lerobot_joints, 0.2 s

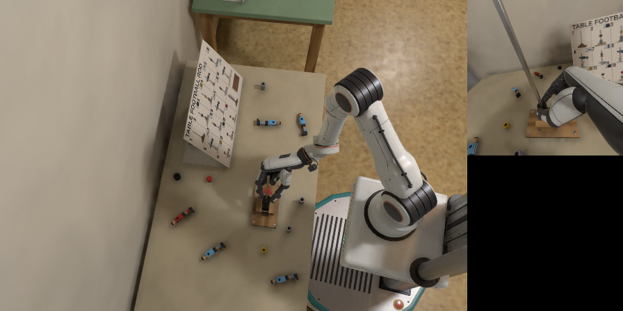R joints 39 46 135 -57 -67 77, 463 -19 123, 10 72 -69, 99 -13 1, 9, tips 22 46 176, 22 87 177, 10 64 89, -14 61 80, -31 59 72. Torso joints 589. Base. Camera 404 454 1759, 12 -34 -93, -97 -25 -4
{"j1.pos": 39.5, "j2.pos": 45.5, "j3.pos": 135.0, "j4.pos": -57.0, "j5.pos": -66.8, "j6.pos": 77.5, "grip.pos": 6, "thumb_x.pos": 21.7, "thumb_y.pos": 45.7, "thumb_z.pos": 176.0, "index_x.pos": 21.9, "index_y.pos": 87.1, "index_z.pos": 177.3, "middle_x.pos": 9.6, "middle_y.pos": 63.9, "middle_z.pos": 88.7, "ring_x.pos": -14.2, "ring_y.pos": 60.9, "ring_z.pos": 79.6, "little_x.pos": -31.0, "little_y.pos": 59.3, "little_z.pos": 72.3, "t1.pos": 589.0, "forward.pos": 0.0, "left.pos": 0.0, "turn_left.pos": 0.0}

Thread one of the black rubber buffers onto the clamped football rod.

{"j1.pos": 39.4, "j2.pos": 48.2, "j3.pos": 133.9, "j4.pos": -55.3, "j5.pos": -67.0, "j6.pos": 75.2, "grip.pos": 0, "thumb_x.pos": 22.1, "thumb_y.pos": 62.1, "thumb_z.pos": 171.0, "index_x.pos": 23.9, "index_y.pos": 73.2, "index_z.pos": 173.4, "middle_x.pos": 9.4, "middle_y.pos": 63.1, "middle_z.pos": 89.2, "ring_x.pos": -14.4, "ring_y.pos": 61.3, "ring_z.pos": 79.3, "little_x.pos": -30.1, "little_y.pos": 58.6, "little_z.pos": 73.2, "t1.pos": 589.0, "forward.pos": 0.0, "left.pos": 0.2, "turn_left.pos": 0.0}
